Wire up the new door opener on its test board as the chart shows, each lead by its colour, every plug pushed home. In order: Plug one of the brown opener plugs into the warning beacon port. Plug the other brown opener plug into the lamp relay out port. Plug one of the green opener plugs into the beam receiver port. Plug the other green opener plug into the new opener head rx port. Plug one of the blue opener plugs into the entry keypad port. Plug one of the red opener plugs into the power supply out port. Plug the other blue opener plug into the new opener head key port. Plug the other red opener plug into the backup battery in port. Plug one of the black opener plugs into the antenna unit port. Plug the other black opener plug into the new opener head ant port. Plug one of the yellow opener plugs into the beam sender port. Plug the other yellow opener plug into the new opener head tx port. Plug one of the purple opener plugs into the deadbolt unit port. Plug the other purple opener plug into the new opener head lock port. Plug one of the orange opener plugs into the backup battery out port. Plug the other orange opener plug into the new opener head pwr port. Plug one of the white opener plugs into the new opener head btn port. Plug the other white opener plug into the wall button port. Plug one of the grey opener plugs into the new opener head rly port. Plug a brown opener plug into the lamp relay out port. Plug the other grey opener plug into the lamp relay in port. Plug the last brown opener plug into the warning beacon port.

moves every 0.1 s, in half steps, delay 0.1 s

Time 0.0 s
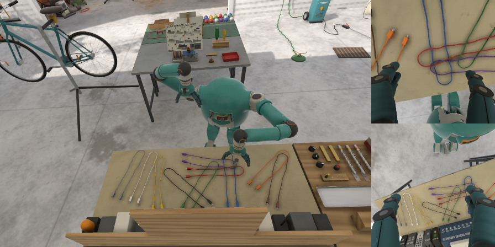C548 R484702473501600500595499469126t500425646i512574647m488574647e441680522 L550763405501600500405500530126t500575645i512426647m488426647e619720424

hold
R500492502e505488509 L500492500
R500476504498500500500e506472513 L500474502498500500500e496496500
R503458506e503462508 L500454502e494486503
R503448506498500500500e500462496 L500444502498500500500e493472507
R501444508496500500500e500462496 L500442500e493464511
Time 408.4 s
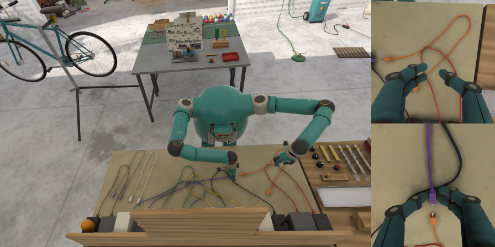C548 R543791397509599507485494599022t500480646i512519647m488519647e466711398 L612762396496597523600505499022t500520645i512481646m488481646e664699439

R496442498498502500500
R494450498e492464508
R496472500t500500501
Ri500501500
R498502500
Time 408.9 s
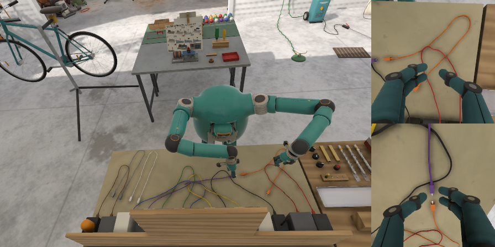C548 R542781397509599506485495599023t500479646i512519647m488519647e464705399 L612762396496597523600505499022t500520645i512481646m488481646e664698439

Rt500501500
hold
hold
R504518498502502512500
R508536496503504524500
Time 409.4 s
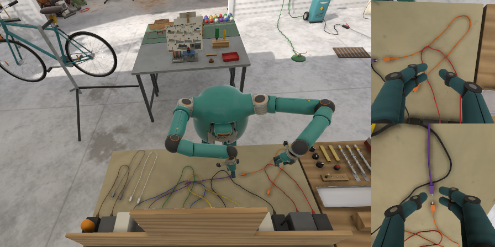C548 R542783396505600507486494599022t500480646i512519647m488519647e467705399 L612762396496597522600505499022t500520645i512481646m488481646e664698439

R510542498503502522500
R506538498502502514500
R502536500
R500530500500500502500
R500518500
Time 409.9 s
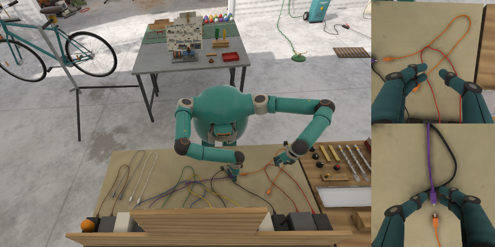C548 R543793396494599508489491599022t500481645i512519647m488519647e476711398 L612762396496597523600505499022t500520645i512481646m488481646e664698439

R500508500
Rt500504501i500495500m500495500
hold
Ri500495500m500495500
Rt500499500i500494500m500494500
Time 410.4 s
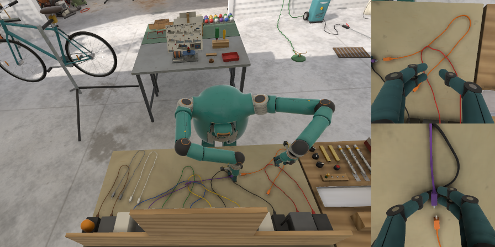C548 R543793395494600507489492599014t500484646i512515647m488515647e476710398 L612762396496597523600505499022t500520645i512481646m488481646e664698439

Rt500498500i500495500m500495500
Ri500494500m500494500
Ri500494500m500494500
Ri500494500m500494500
Ri500494499m500500499
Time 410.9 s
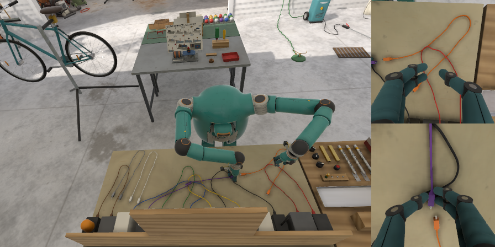C548 R543793395493600508489492599009t500482645i512507647m488508648e476710398 L612762396496597523600505499022t500520645i512481646m488481646e664698439

Ri500494499
Rt500502500i500497499m500495499
Rt500507498i500495497m500491497
Rt500511496i500492496m500487496
Rt500513495i500491495m500488495
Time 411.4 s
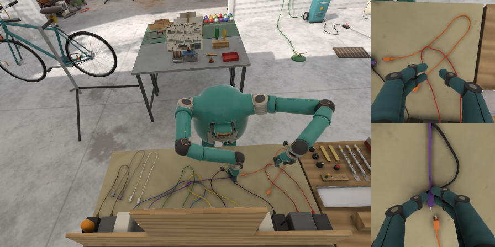C548 R543793395493600508489492599006t500482645i512504646m488507647e476710398 L612762396496597523600505499022t500520645i512481646m488481646e664698439

hold
hold
Rt500511496i500495497m500491495
Rt500505498i500504500m500500498
Rt500499500i500514501m500509499
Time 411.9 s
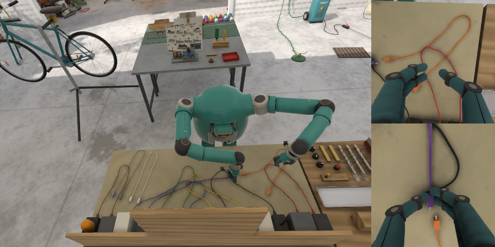C548 R543793395493599508489492599005t500483645i512503644m488507647e476711398 L612762396496597523600505499022t500520645i512481646m488481646e664698439

Rt500497501i500516502m500512500
Ri500515502m500511500
Rt500496501i500508501
R500504502t500496501i500503500m500502500
R500498502t500496502
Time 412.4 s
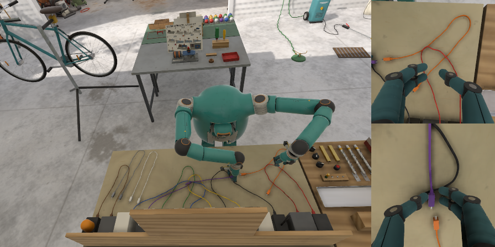C548 R543793396493599508489491599021t500481644i512519646m488520646e476711398 L612762396496597523600505499022t500520645i512481646m488481646e664698439

R500496502
hold
hold
hold
hold
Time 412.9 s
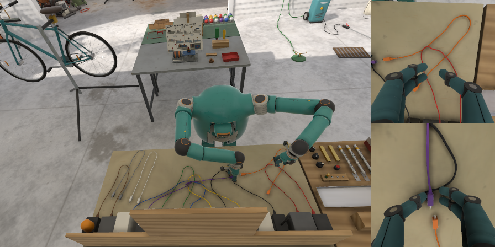C548 R543792396493599508489491599023t500479646i512519646m488519646e476710398 L612762396496597522600505499022t500520645i512481646m488481646e664698439

hold
hold
R504506494500506500500t500500501
R510510490500512502500t500505500i500497500m500497500
R508510494500510502500t500505500i500496500m500496500
Rt500505500m500496500
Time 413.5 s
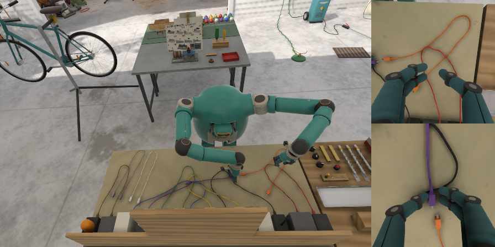C548 R544793394493599508494491599017t500484645i512518646m488518646e477711398 L612762397496597522600505499022t500520645i512481646m488481646e664698439

Rt500504500i500496500m500496500
Rt500504500i500496500m500496500
Rt500499500i500496500m500495500
Ri500496500m500501500
Ri500496500m500501500
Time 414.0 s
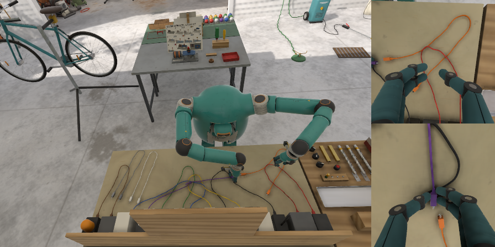C548 R544793394493599508495492600010t500486645i512512646m488513647e478711397 L612762396496597523600505499022t500520645i512481646m488481646e664698439

Ri500496501
Rt500499501i500496500
Ri500495500
Rt500503499i500497498m500496498
Rt500505498i500496498m500494498
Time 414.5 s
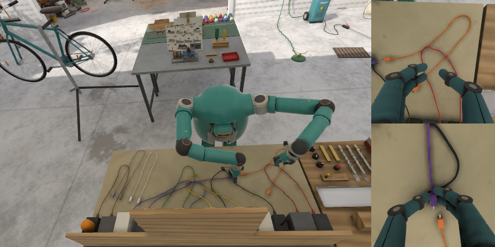C548 R544793394493599508495492600009t500486645i512508647m488515647e478711398 L612762396496597523600505499022t500520645i512481646m488481646e664698439

hold
Rt500506498i500496498
Rt500506498m500495498
Rt500507498i500495498m500494498
R502502504t500508498i500494498m500493498e502494500
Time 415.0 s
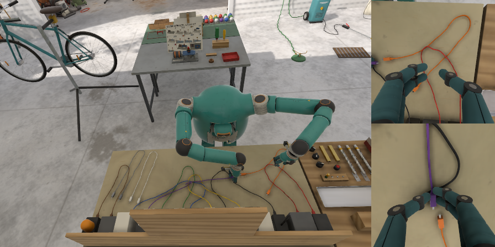C548 R544793394493599508495492600006t500486644i512507646m488513646e478711397 L612762396496597523600505499022t500520645i512481646m488481646e664698439

R502484504t500509497
R498462504502502498500i500494497m500492497
R488446492500510498500t500510496i500494497m500491497
R472446483500522498500t500511496i500493497
R449458469500540498500t500511495i500492497m500490496
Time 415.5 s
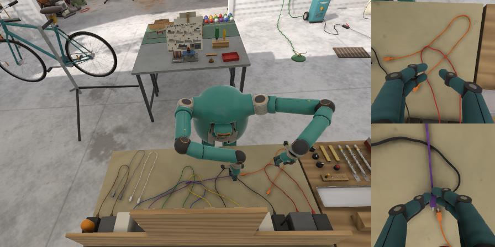C548 R543784393495599508501492600004t500488644i512505645m488513646e473705398 L612762396496597522600505499022t500520645i512481646m488481646e664698439

R431474458500554496500t500512494i500491496m500488495e426476514
R425480452498560496500
R425482452498562496500t500513494i500490495m500486494
R425484454498562498500
R425482452498562498500t500514494i500488495m500485494
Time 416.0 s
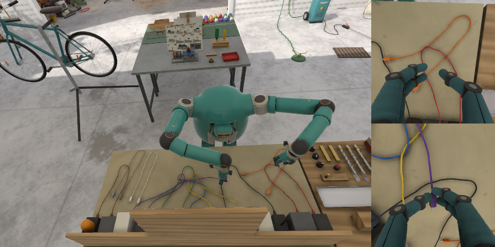C548 R523777381503600507551492585003t500489644i512505646m488513647e452700403 L612762396496597523600505499022t500520645i512481646m488481646e664698439

R425482452496560498500t500515493i500488494e441484527
R423484452496560498500i500487493m500484493e449482527
R425482454496562500500t500516492m500483493
R427482454496562500500
R427482452496560500500t500517491i500486492m500482492
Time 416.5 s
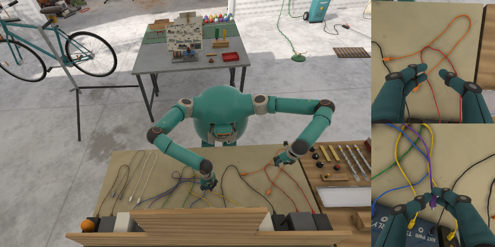C548 R503772368507600501590494542003t500489644i512505646m488513647e438697411 L612762396496597522600505499022t500520645i512481646m488481646e664699439

R427484454496558500500
R441486463496548500500e480490516
R457490473496536502500e488490512
R478494485498520502500e494494506
hold
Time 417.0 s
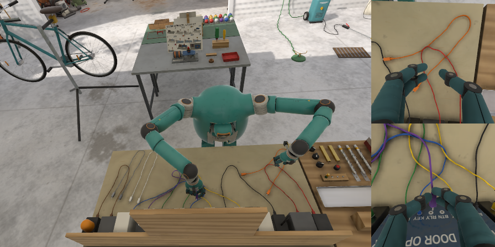C548 R487768358505600494600495499002t500489644i512505646m488513647e433695414 L612762396496597522600505499022t500520645i512481646m488481646e664699439

hold
R500498500
hold
hold
B500496500
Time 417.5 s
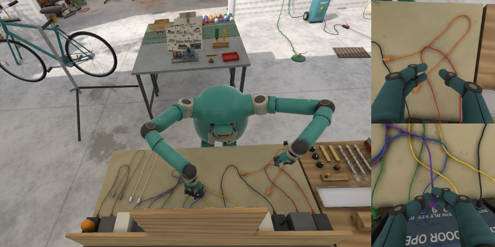C548 R486768358505600494600495498002t500489644i512505646m488513647e433695414 L612762396496597522600505499022t500520645i512481646m488481646e664699439

B500490500
B500482500
B500476500
B500471500
B500469499
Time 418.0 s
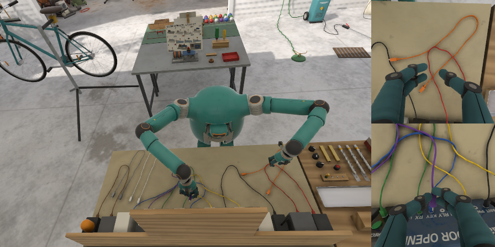C548 R476768358505600494600495498002t500489644i512505646m488513647e422695415 L602762397496597523600505499022t500520645i512481646m488481646e653699439

B500468499
Rt500516493i500485492 B500469500
B500472500
B500477500
B500483500
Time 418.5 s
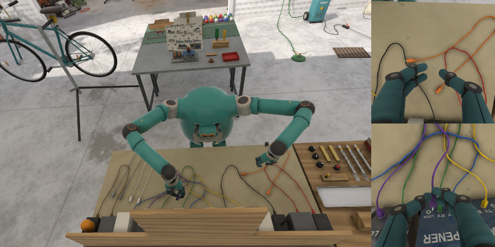C548 R459768358505600494600495498003t500489644i512505646m488512647e406695415 L585762397496597523600505499022t500520645i512481646m488481646e637699439

B500490500
hold
hold
R506524488 B500500500
R503548476500498500500
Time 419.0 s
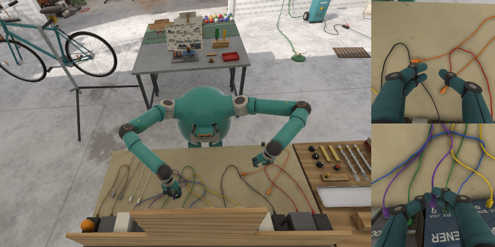C548 R458770357505600494600495498003t500489644i512505646m488512647e404696414 L583762397496597522600505499022t500520645i512481646m488481646e635699439

R499558466
R501550458
R503540456
R501530458
R499516476
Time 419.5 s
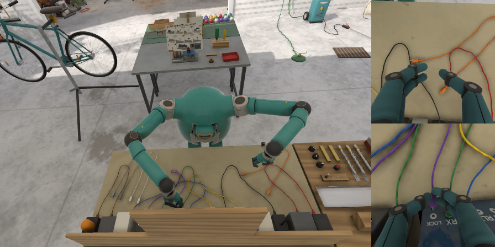C548 R458783347505600495600495499003t500489644i512505646m488512647e411705408 L583762397496597523600505499022t500520645i512481646m488481646e635699439

R500504492
R500500500498500500500
hold
hold
hold
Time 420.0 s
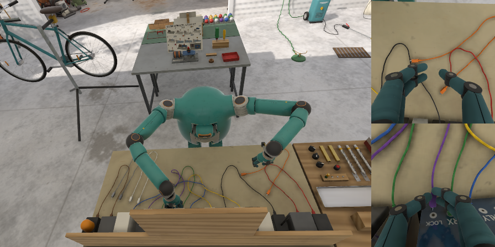C548 R458784346505600494600495499003t500489644i512505646m488512647e411706407 L583762397496597523600505499022t500520645i512481646m488481646e635699439

hold
R494498508498522500500e496486504
R490496516498548500500e488478510
R487494522498560500500e484478512
R485498524498566502500e486480512
R485494522498568502500e488478512
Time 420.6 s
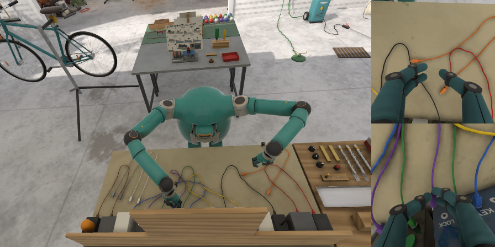C548 R455783350501600490591495458003t500489644i512505646m488512647e408701410 L583762397496597523600505499022t500520645i512481646m488481646e635699439

R485498524500568500500e490482510
R485504524500568502500e494486508
R487508520498564502500e496490506
R490526516500546502500e500502500
R494540510500526500500e504512494
